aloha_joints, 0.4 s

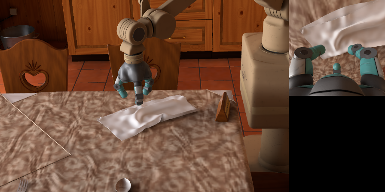R joints -41 58 110 0 90 -125, 580 470 870, 0 -1 -100, -97 25 0, 61, tips 0 -42 119, 35 20 119, -36 21 119. Torso joints 12. Camera 424 1849 1603, 8 -88 -47, -100 -7 -5
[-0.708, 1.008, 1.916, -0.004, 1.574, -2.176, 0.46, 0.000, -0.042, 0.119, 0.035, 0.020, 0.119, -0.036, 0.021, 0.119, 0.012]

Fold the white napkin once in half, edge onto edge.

[-0.711, 0.982, 1.944, -0.005, 1.572, -2.116, 0.49, 0.000, -0.043, 0.120, 0.037, 0.022, 0.120, -0.037, 0.021, 0.120, 0.012]
